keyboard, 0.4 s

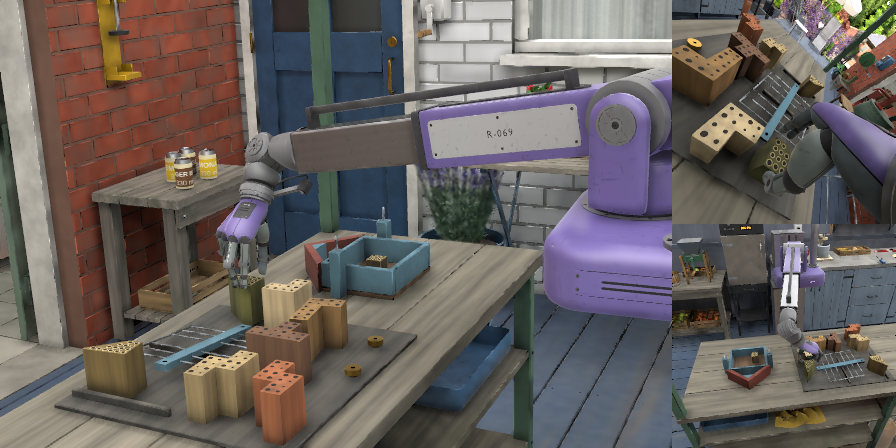R -183 574 1679, 0 100 0, -46 0 -89, 62, tips 15 9 122, 23 86 123, 6 86 123, -8 31 78, -18 32 70. Base. Camera 674, -1 28 96, 100 5 0

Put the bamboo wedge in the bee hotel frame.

> d2 f18
